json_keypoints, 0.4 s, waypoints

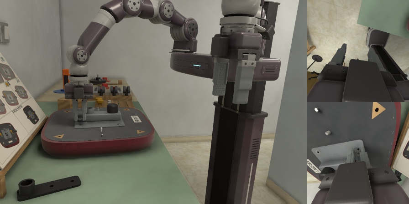R 552 -65 897, 0 0 -100, 99 -15 0, 18. L 298 407 1069, 0 -1 -100, -14 -99 1, 68. Base. Camera 641 777 1156, -40 -89 -23, -91 40 4
{"right": {"points": [552.1, -64.4, 1017.0, 532.9, -62.0, 897.0, 570.9, -67.6, 897.0]}, "left": {"points": [297.8, 408.1, 1188.5, 291.5, 364.0, 1068.8, 303.9, 450.9, 1068.3]}, "base": [0.0, 0.0, 0.000]}

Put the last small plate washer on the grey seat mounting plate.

{"right": {"points": [552.3, -63.5, 1004.3, 533.9, -61.2, 884.4, 570.1, -66.6, 884.3]}, "left": {"points": [297.8, 407.8, 1188.6, 291.4, 363.9, 1068.7, 303.8, 450.8, 1068.4]}}
